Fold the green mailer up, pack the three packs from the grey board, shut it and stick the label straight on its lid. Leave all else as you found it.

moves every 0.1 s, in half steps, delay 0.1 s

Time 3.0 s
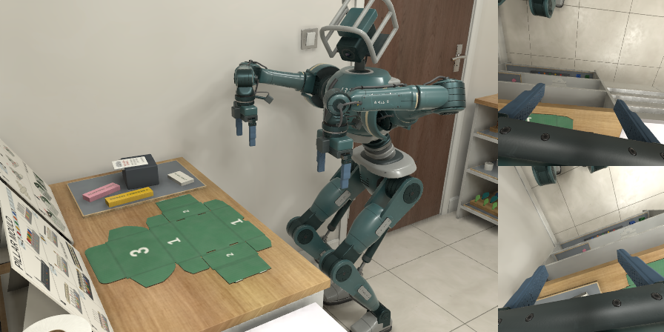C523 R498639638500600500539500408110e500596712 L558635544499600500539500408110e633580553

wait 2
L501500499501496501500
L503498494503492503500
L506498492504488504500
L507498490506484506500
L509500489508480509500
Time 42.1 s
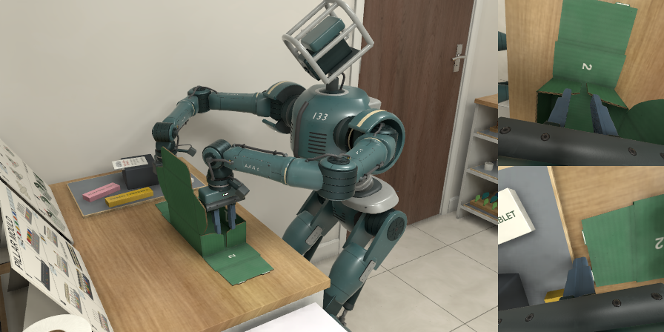C523 R434673598500600500553500415000e455611670 L484660520504600503413505450031e549608486

R498518498
R501510494
R504504491
R504500491
R503492494
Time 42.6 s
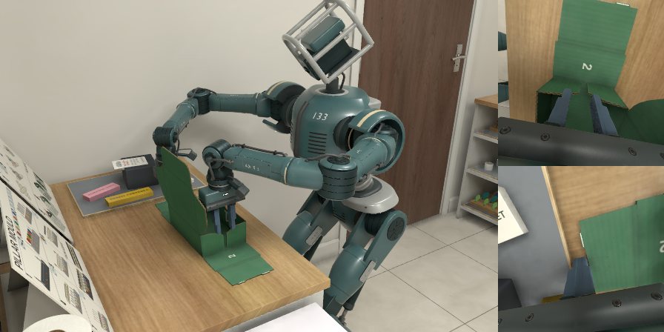C523 R435676597500600500553500415000e455613669 L484660520504600503413505450031e549608486

R501480496
R501472494
R504468489
R507464485
R510464479
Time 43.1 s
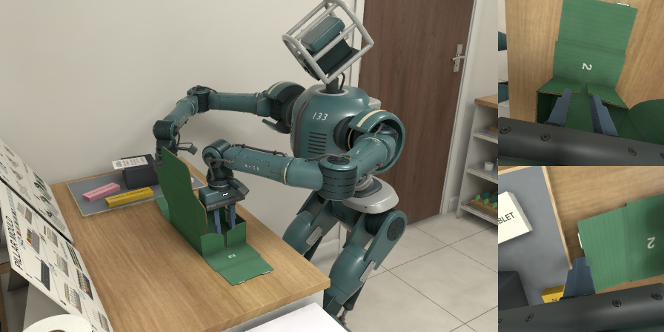C523 R436669596500600500553500415000e455611669 L484660520504600502413505450031e549608486

R513466474
R516472470
R510480478
R493498505
R478516532
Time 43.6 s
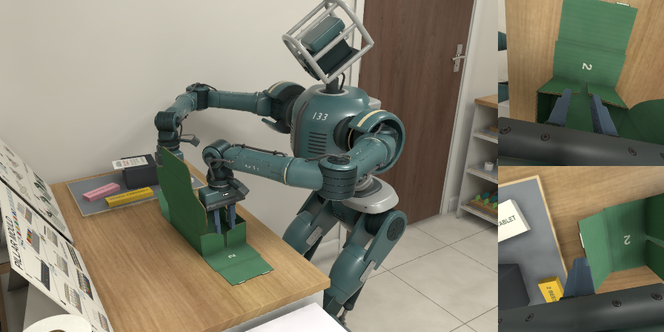C523 R439661592500600501554501416000e454607665 L484660520504600503413505450031e549608486

R475540536
R483554527
R492550513
R498534500
R501526496
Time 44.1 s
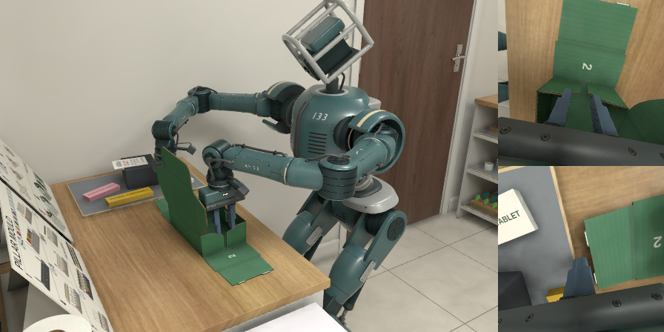C523 R434672598500600500553500415000e455612671 L484660520504600503413505450031e549608486

R501522496
R501516492
R505506487496502497500
R505492487485502491500
R504480491476500485500
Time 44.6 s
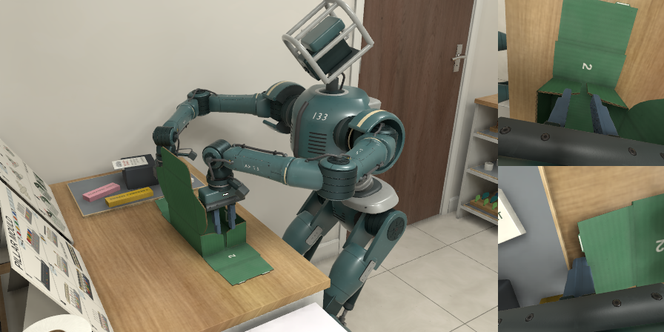C523 R435675596502600497553497415000e455614669 L484660520504600503413505450031e549608486

R507472485469500480500
R512468480464500477500e512500535
R515466472465500479500
R516466468472500485500
R516466470484500489500
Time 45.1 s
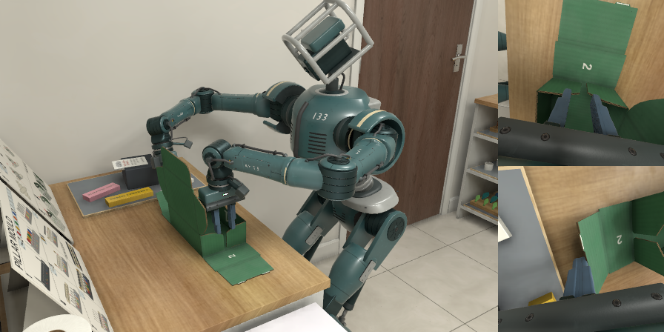C523 R438666592520593468549463421000e457614678 L484660520504600503413505450031e549608486

R513466474491500494513
R515466472493500497500
R518466467493500495523
R522470461493500495500
R525474456494500497520
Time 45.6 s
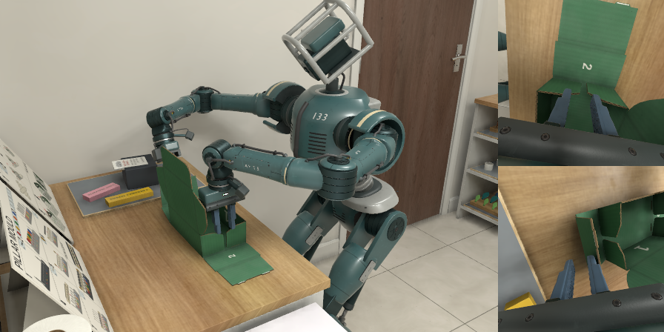C523 R443656584525588460547452425025e457613677 L484660520504600503413505450031e549608486

R527482452500500500500
R530490447506500501520
R531504445507500503500
R530516447507500505500
R525526452507500505500
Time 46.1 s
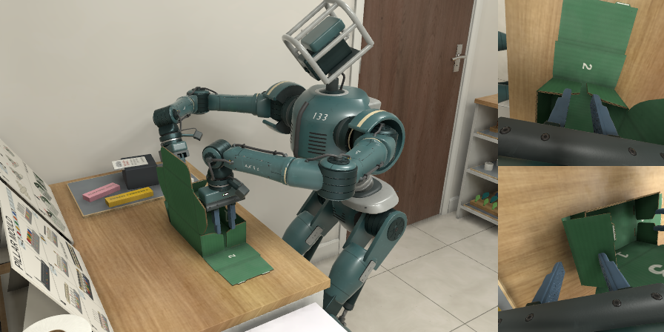C523 R452653571524589461547455424055e454612667 L484660520504600503413505450031e549608486

R522530461509500504507e493496452
R513526472513500507500e495490460
R508518481515500509500e497486463
R505516487515500509500
R505520487517500509493
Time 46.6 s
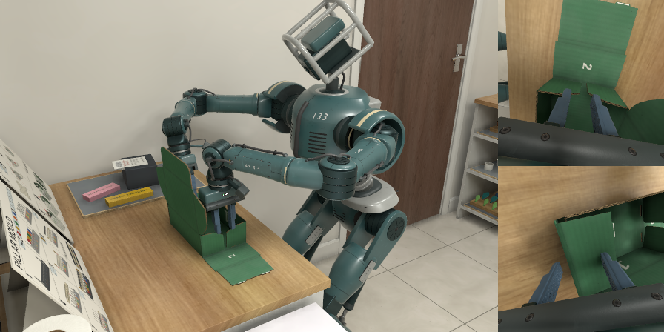C523 R457659563518594471550466420062e452610654 L484660520504600503413505450031e549608486

R502524490522500514500
R500530492523500521491
R493536493514502535500
R485538491503504547500
R477532492494504552500
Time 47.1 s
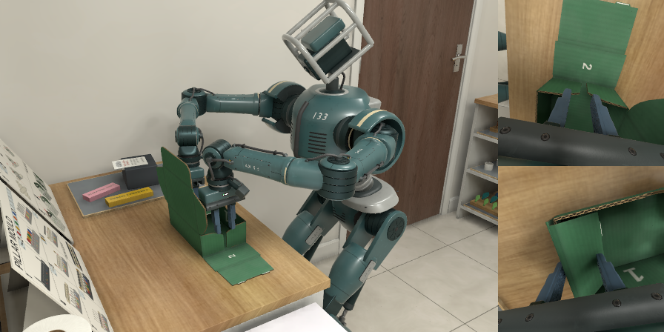C523 R457666560495599485553490416048e453607644 L484660520504600503413505450031e549608486

R474522495489504549488
R476514498481502545500
R476506499478500541486
R481504503482500529500
R484502507490500521485
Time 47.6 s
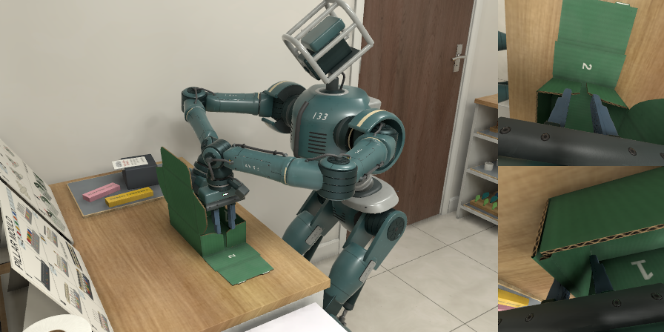C523 R451670559456585471553499415027e453606644 L484660520504600503413505450031e549608486

R486502508
R489504506501502504500
hold
R491506502504502501492
R491506502504502501492
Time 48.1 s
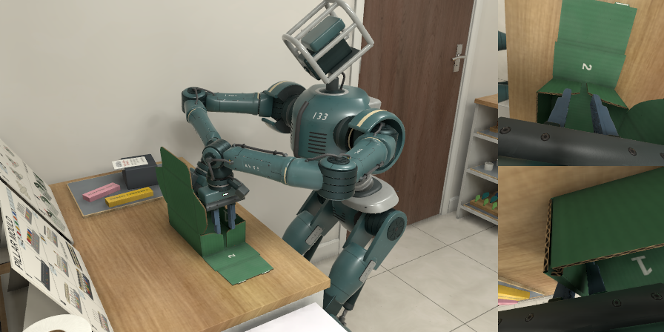C523 R451669560451581467554499416015e452607647 L484660520504600503413505450032e549608486

R491506504504502503493
R493506503502502500495
R494506501502502500495
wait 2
R494512501502502500508
R494520501
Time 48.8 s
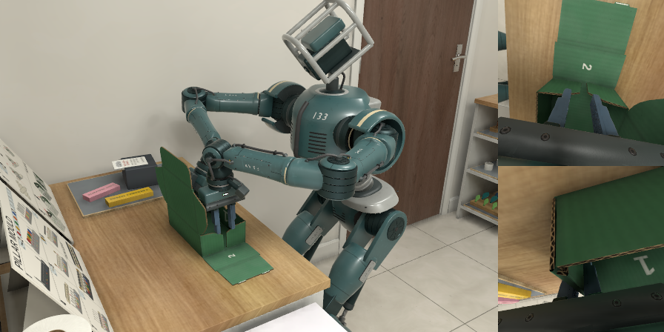C523 R450669561450581468554499416008e453606647 L484660520504600503413505450032e549608486

R494526501502502500508
R494532501
R495532503
R495534503
R493538503502502498508
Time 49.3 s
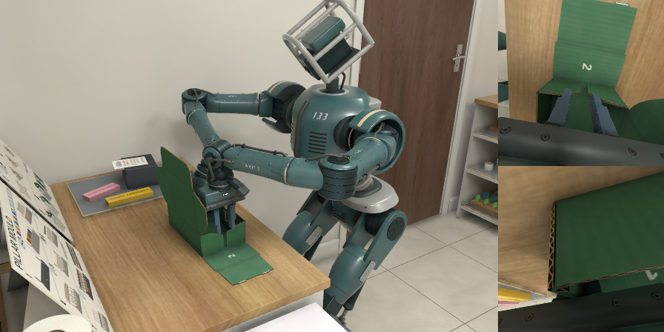C523 R450672561450580468554500416010e452608647 L484660520504600503413505450031e549608486

R493542503
R491540502
hold
hold
R491528502499502506490 L502504498
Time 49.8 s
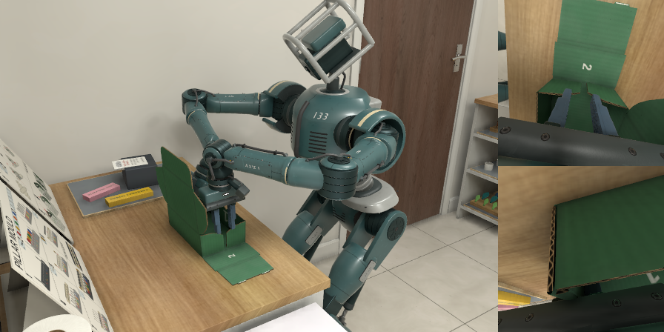C523 R450672561452582469554499416009e452608646 L484660520504600503413505450031e549608486

R491520502 L507486497500496498469
R491518502 L513470484500484502500e520478490
L523462466497470504500
L543474445495462503500
L559494434495458503500
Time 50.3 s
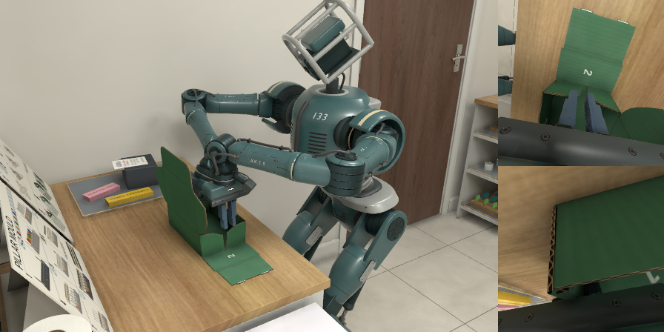C523 R450672561452582469553499415009e452608647 L487654516503600502420503440009e554605483

L555510437497452504500
L539518444498446502500
L525520456498442500500e539502489
Re501504494 L515522464500438498500
L511524465500438498500
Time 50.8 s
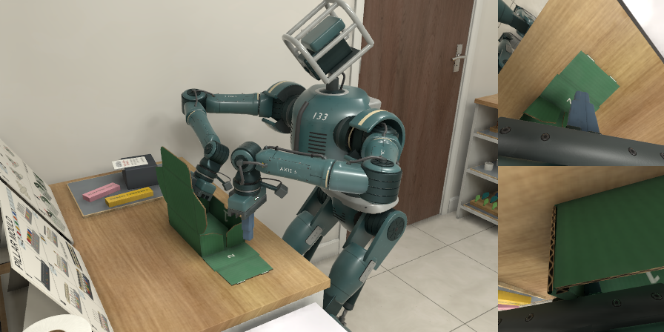C523 R450672561452582469553499415009e452608647 L500656501500600500456500410000e571606477

L511526465500438500500
L509526465500438500500e517506495
L508528467500438500500e515500497
R494518501 L508530467500438500500e515508497
L506528467500440500500e515514497
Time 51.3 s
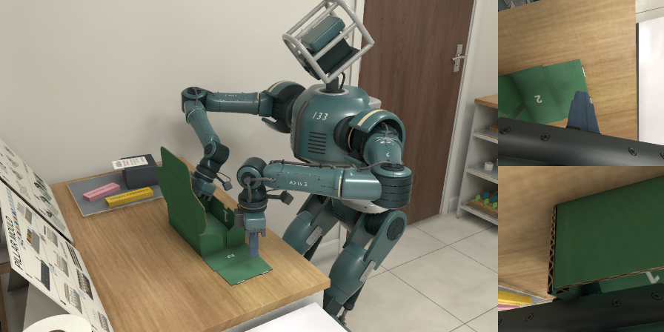C523 R450672561452582469553499415009e453606646 L503663491500600500515500401000e577608475

L506524471500450500500e511510498
L506518479500464500500e506504499
L502510488500480500500
hold
hold
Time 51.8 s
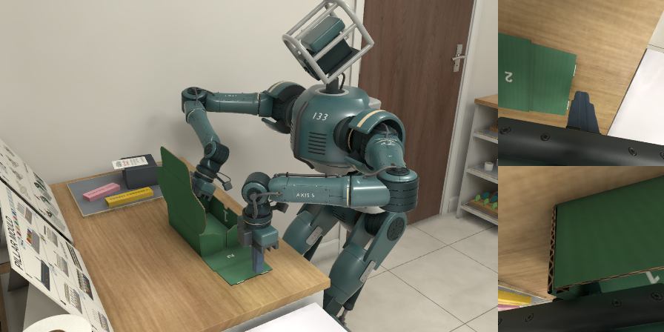C523 R450672561452582469553500415009e453606646 L505668485500600500553500415000e580610475

hold
hold
hold
L496502501
hold
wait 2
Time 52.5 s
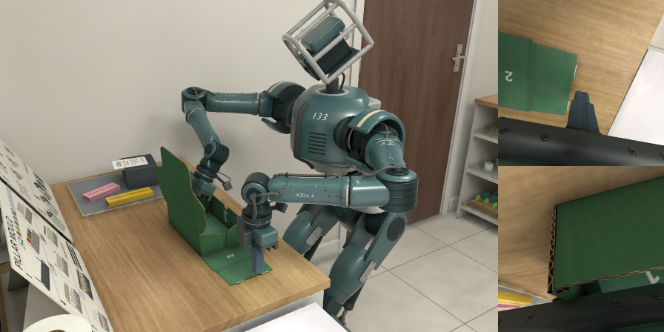C523 R450672561452582470553499415009e453606646 L505668485500600500553500415000e579610475

L495518503
L491532504
L493534503
L497528504
L498520502
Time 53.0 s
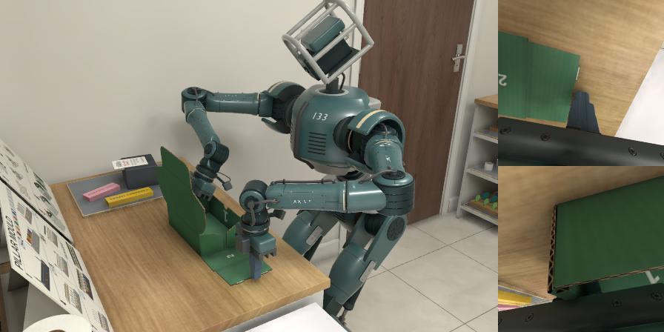C523 R450672561452582470553500415009e453606646 L504674486500600500553500415000e578612475

L496514501
L495508505
L492502511
L492498511
L495492505
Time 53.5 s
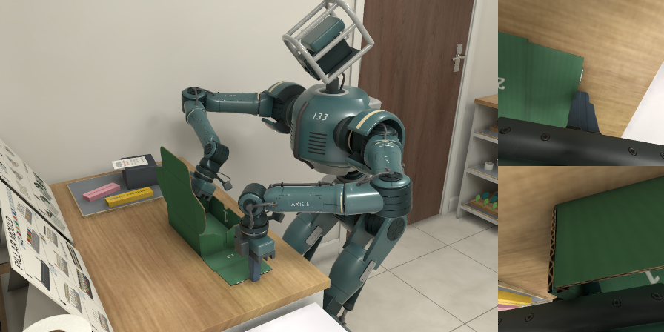C523 R450672561452582470553500415009e453606646 L503676487500600499553500415000e577613475

L495480507
L494470509
L492464513502502500500
L489464516
L486464522
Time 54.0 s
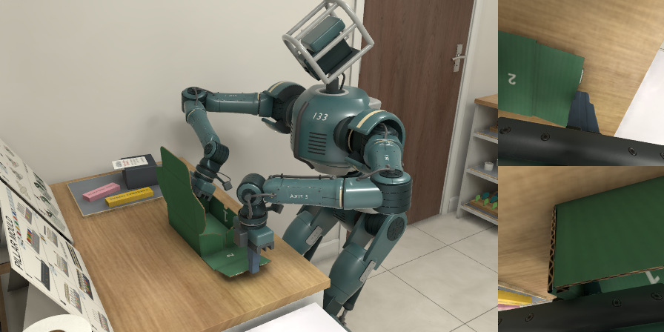C523 R450672561452582470553500415009e453606646 L502669488500600499553499415000e576611475

L483466527
L482470529
L486480522
L503496494e506492499
L520516467
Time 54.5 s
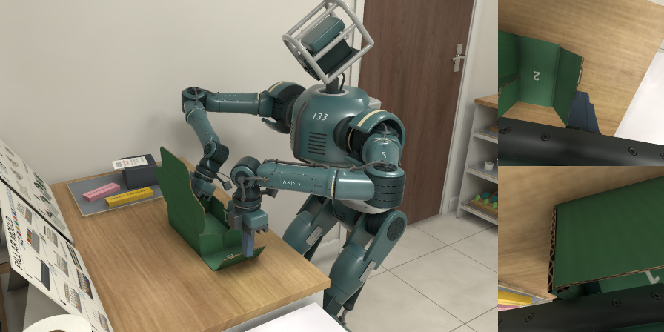C523 R450672561452583470553500415009e453606646 L499661493500600500552500415000e573608476

L522542461
L516562470
L507558487
L500544500
L492524509
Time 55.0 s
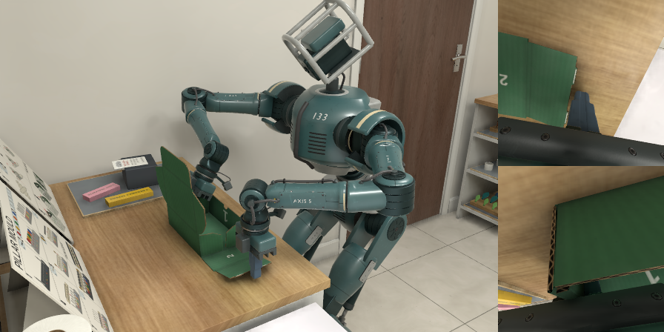C523 R450672561452583470553500415009e453606646 L504674486500600500552500415000e578612475

L490508512504500503500
L490492510515500509500
L492480511524500515500
L491470515533500518500
L488466520537500521500
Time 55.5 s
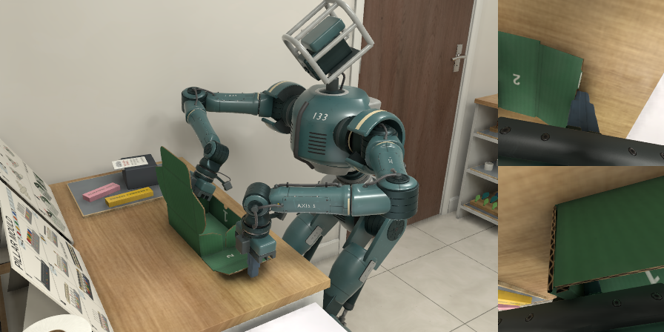C523 R450672561452583470553500415009e453606646 L502672489492599513552515416000e580614475

L483466525533500520500e523502498
L480464531527500517500e514496499
L482466529519500510500
L485468524509500504513
L483464525507500503500
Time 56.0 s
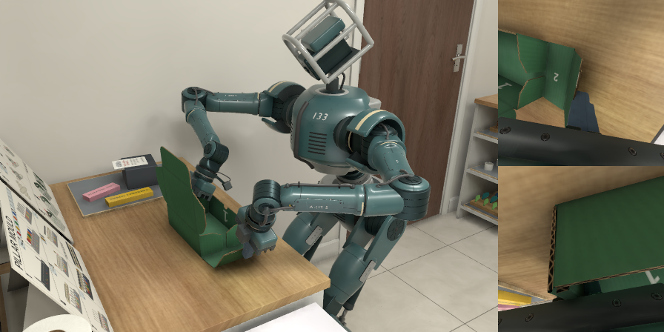C523 R450672561452582470553500415009e453606646 L498662496477590536547543423000e586614474

L480464529507500503526
L477468536507500503500
L473474544507500503522
L471482547502502500500
L468492549494502497520
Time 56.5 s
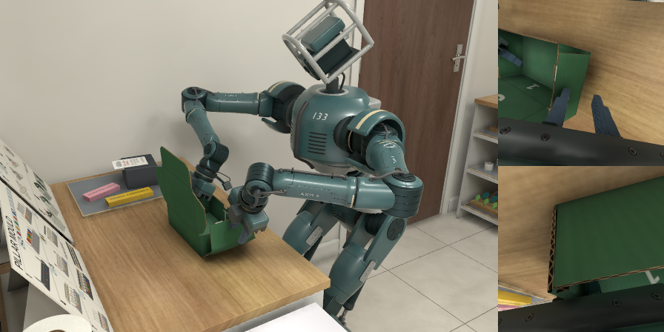C523 R450672561452583470553500415009e453606646 L492653505474587542546549426040e581612475

L466504553493500497500
L468516553493500495500e451490511
L471528547491500494500
L476532538491500494507
L483526525489500492500
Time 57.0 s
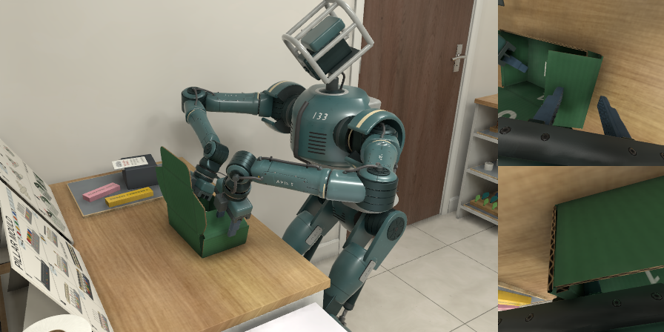C523 R450672561452583470553500415009e453606646 L484656519478591535548542423060e569610477

L489516516485500491500
L492514513483502491500
L492520511484502489493
L493526507480500488500
L492530500471498491491
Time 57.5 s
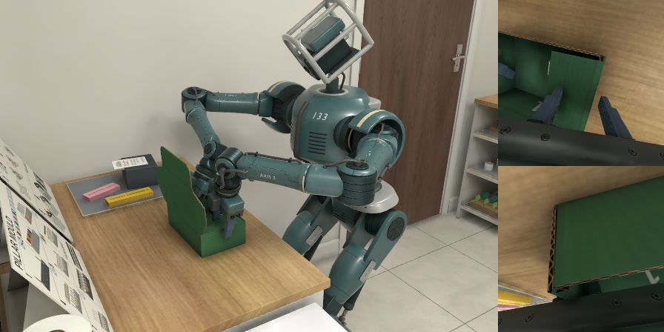C523 R450672561452583470553500415009e453606646 L481661523486597522550526418056e559609481

L489534496463496503500
L485536491456496518500
L484530487458496529500e493486505
L483524481461498533487e500486502
L486514479469500537500
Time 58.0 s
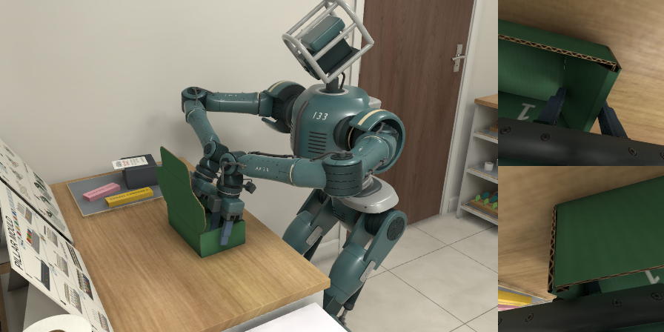C523 R450673561452583470553500415009e453606646 L478669521474595486552502415045e552606484

L490506480475500538486
L495502483482500529500
L499502486488500518486
L499502486494498509500
L498502487495498503490
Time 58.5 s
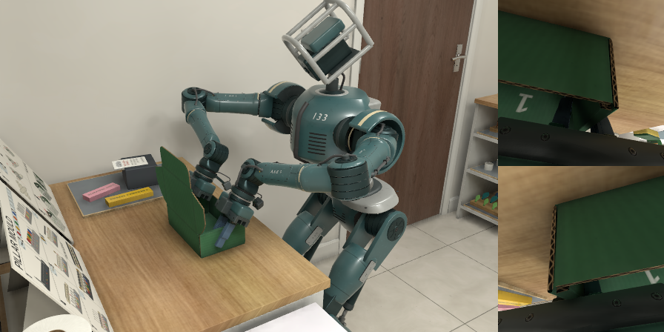C523 R450672561452583470553499415009e453607646 L477669518450581471552501414022e555607483

L498504489496498499490
L500506490496500497491
L500506490496500497491
L500506492496500497493
L497506493496500497494
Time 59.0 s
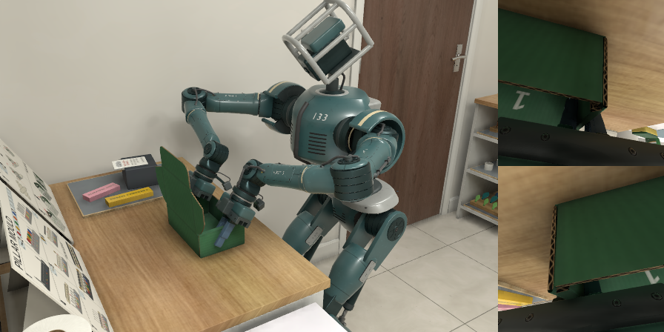C523 R450673561452583470552500415009e453607646 L477669517449581470552501415010e557607482

L497506495498500498495
L497506495498500498495
hold
hold
L497512495500500500508
L497518495
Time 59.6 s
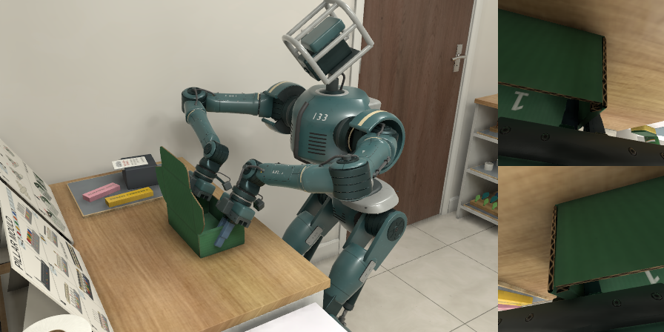C523 R450673561452583470552500415009e453607646 L477669517450581469552500415009e556607482

L497526495
L499532496500500498508
L499534496
L499534496
L499536494
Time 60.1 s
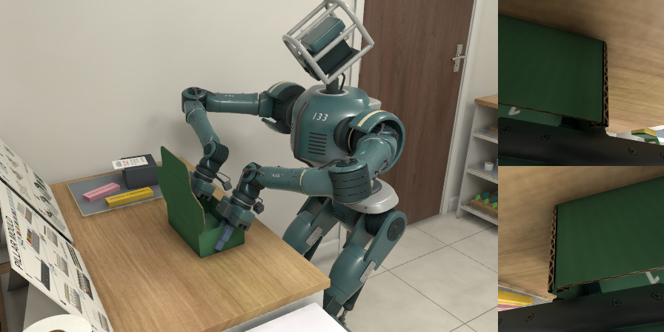C523 R450673561452583470552500415009e453607646 L477672516450581469552500415010e556608482

L499540494
hold
hold
L497538493
hold
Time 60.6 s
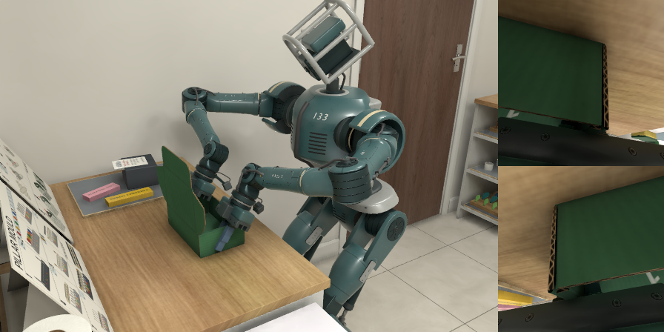C523 R450673561452583470552500415009e453607646 L477672517451582470553500415010e556609482

hold
hold
R494510499497498506521 L497526493498500502520e500506498
R494504499 L497516495e500500498
R492498499497500506500e499506506 L495504495
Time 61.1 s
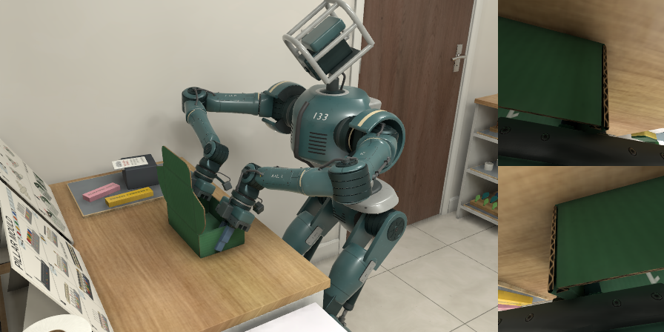C523 R450672561452583470552499415009e453606646 L477673517452582470553500415012e556608482

R494492501 L496492497497502506500
R505478507500500502500 L504476503497502504500
R520458512502500498500 L516458511500500500500
R538432524503500494500 L535434521503500494500
R544414539504500491528 L546414525506502491518e527446495
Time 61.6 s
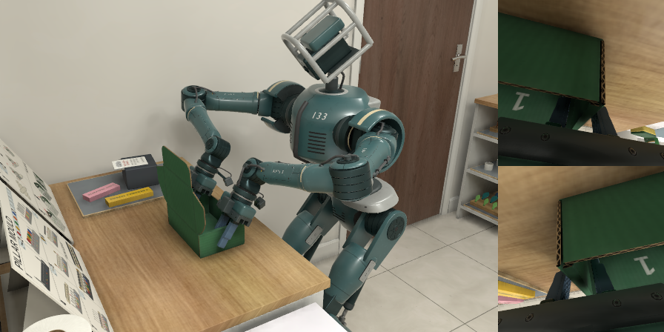C523 R451667563451582470552500415030e453604648 L479667518451582470552500415030e557606482

R524416568507504483500 L545398519506514489500e542442494
R495432593510510478500 L542398504509526485500e559452491
R474442603511514476500 L559420481512538482500
R467446610511514474500 L585446459514546478500
R465454611513514474500 L599468448514546478500
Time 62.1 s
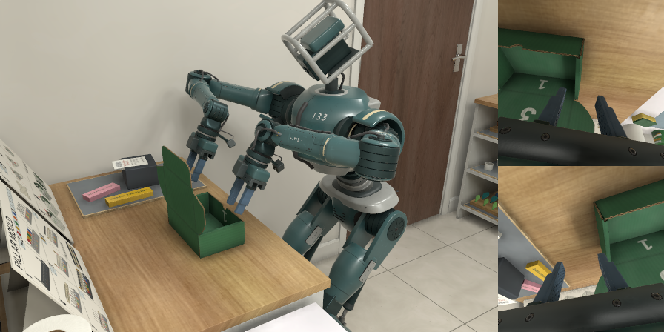C523 R454647583463590479546498411057e456595667 L492643520457589484536501407048e572594478

R462460617513514474500 L606478445512544480500
R461472619511514474500e538510580 L606484445512542482500
R461486621511514474500e539512573 L606484445514542482500
R461494621511514474500 L604488444514546480500
R464496617511514474500 L599494448514548478500
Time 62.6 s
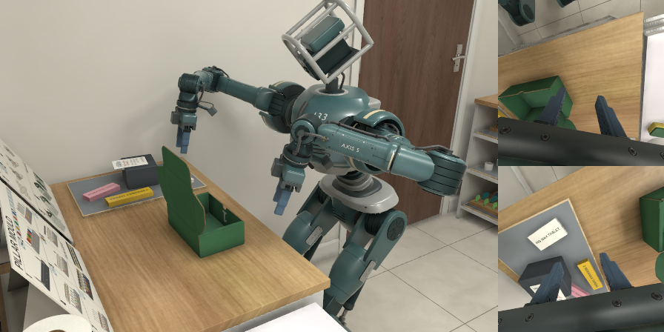C523 R444637614484598492534498406058e466597691 L521636505472596511497510401048e605602476

R470498594510512479500 L575510461509532485500
R477500569507508485500 L548522474503512493500
R487500536 L525518488
R496500511502502498500
L500502498
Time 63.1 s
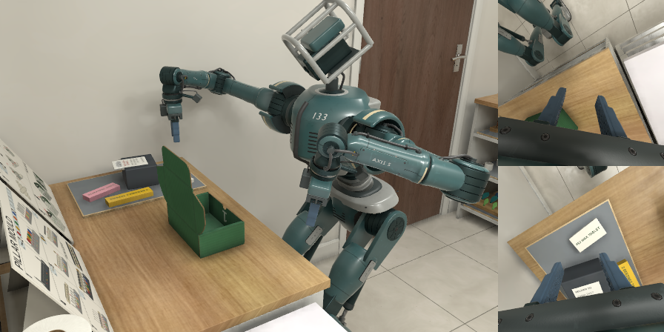C523 R436636636500600499526499403058e471602700 L538638497486597522476518405048e617607480

hold
R500502500
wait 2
R500500502 L500500498
hold
R500500500
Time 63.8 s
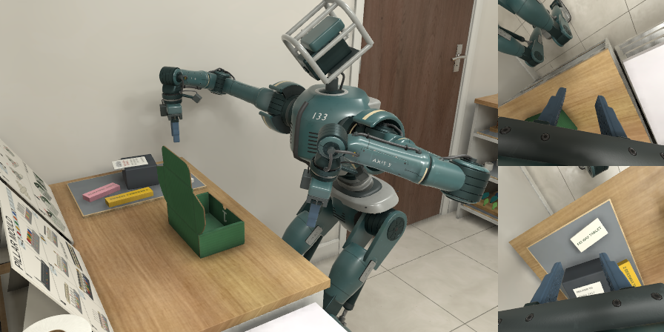C523 R436636636500600500525500403058e471602700 L538638496487597522476518405048e617607480

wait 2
B500500504
B501499517
B502498534
L500500500 B503497550
B503497560
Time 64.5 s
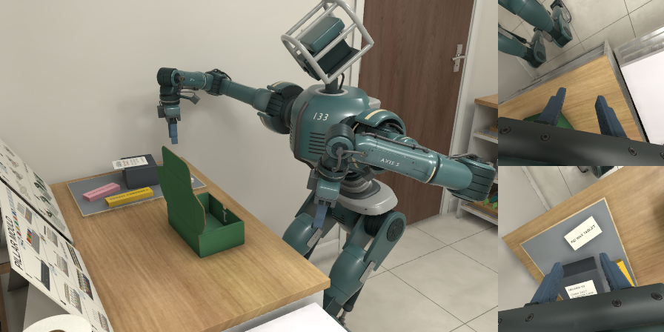C523 R434636629500600500530500405058e466602695 L543638495486597521481518404048e623607482

B504497565
B504497562
B503497554
B502497541
B501498524
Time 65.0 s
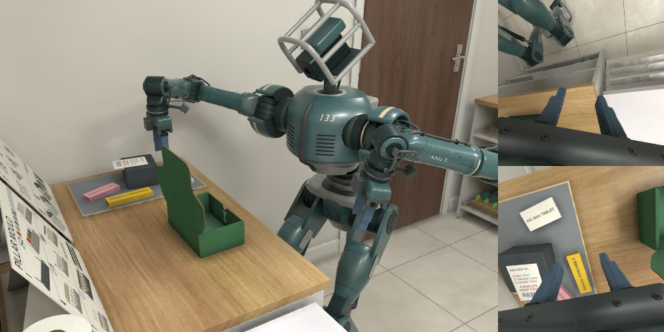C523 R430636598500600500551500414058e447602669 L567638492481597517503518402048e648607498

hold
hold
hold
hold
hold
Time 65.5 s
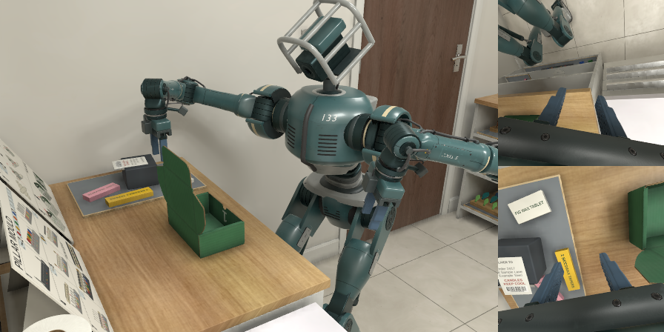C523 R430636593500600500554500416058e444602664 L571638492480597517507518402048e652607501

R481510501
R460520503
R438532504
R422540505
R413546504
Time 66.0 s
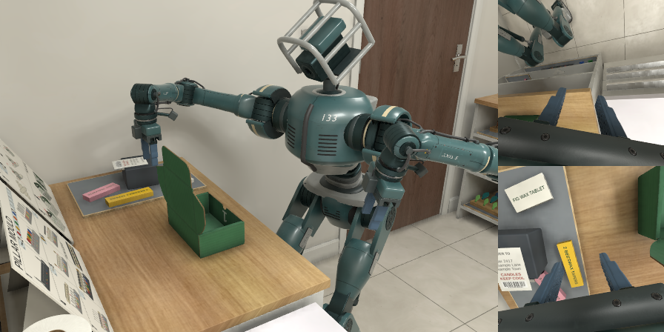C523 R420641593500600500554500416058e443603663 L571638492480597517507518402048e652607501

R413544504
R432534503
R451524502
R474512502
hold
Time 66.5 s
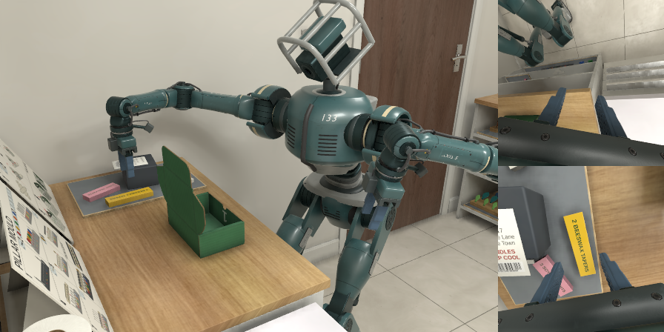C523 R402651594500600500554500416058e441605658 L571638492480597517507518402048e652607501

R500500500
R500500500500500500500
hold
R500504500
R501524498
R499548497
R498568499
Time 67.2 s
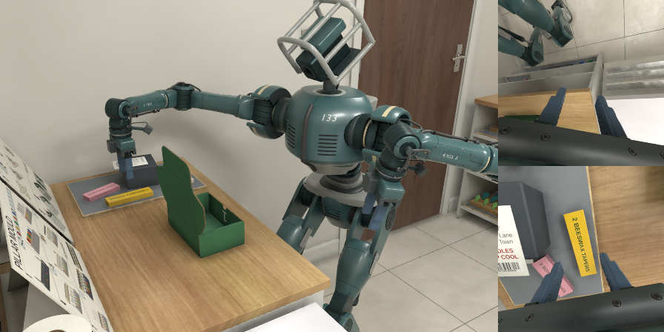C523 R402653593500600500554500416058e441605658 L572638492480597517507518402048e652607501

R500578500
R500574500e500510500
R500556500
R501530498
hold
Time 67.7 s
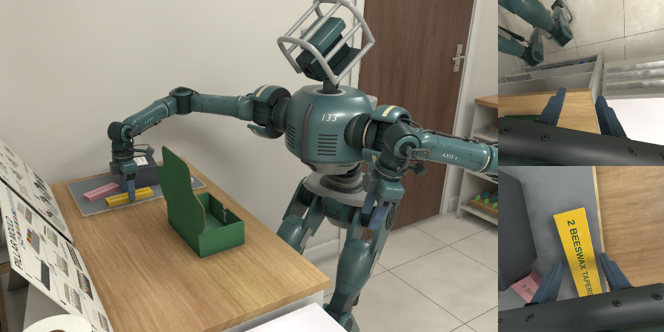C523 R402671593500600500554500416058e441609657 L571638492480597517507518402048e652607501

hold
R500500500500498500497
hold
R500500500500500500497
R500500500500502500497
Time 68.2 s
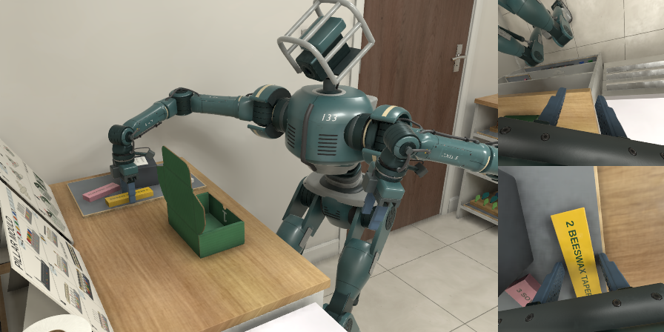C523 R402673593500600500555500417055e441609657 L571638492480597517507518402048e652607501

R500500500500500500497
R500500500500500500497
R500500500500500500497
R500500500500500500497
R500500500500500500497
